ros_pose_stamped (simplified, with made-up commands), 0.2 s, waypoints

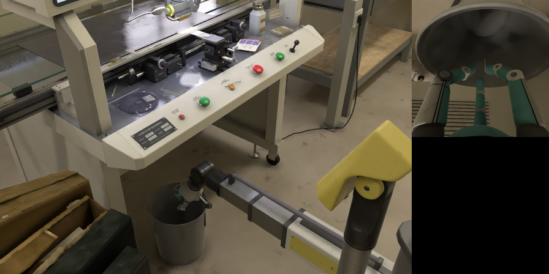R 635 526 283, 35 34 -87, -34 91 22, 21, tips 0 -19 147, 16 9 147, -16 9 147. Camera -555 480 1432, 82 -4 -58, -6 -100 -3
pose: {position: {x: 0.6345, y: 0.5265, z: 0.2831}, orientation: {x: -0.146, y: 0.957, z: 0.149, w: 0.204}}
gripper: {position: 0.0213}
thumb: {thumb_x: 0.0000, thumb_y: -0.0188, thumb_z: 0.1465}
index: {index_x: 0.0161, index_y: 0.0094, index_z: 0.1466}
middle: {middle_x: -0.0161, middle_y: 0.0092, middle_z: 0.1466}

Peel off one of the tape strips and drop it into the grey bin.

pose: {position: {x: 0.6362, y: 0.5249, z: 0.2851}, orientation: {x: -0.149, y: 0.954, z: 0.155, w: 0.208}}
gripper: {position: 0.0302}
thumb: {thumb_x: 0.0000, thumb_y: -0.0243, thumb_z: 0.1465}
index: {index_x: 0.0211, index_y: 0.0124, index_z: 0.1466}
middle: {middle_x: -0.0206, middle_y: 0.0122, middle_z: 0.1466}
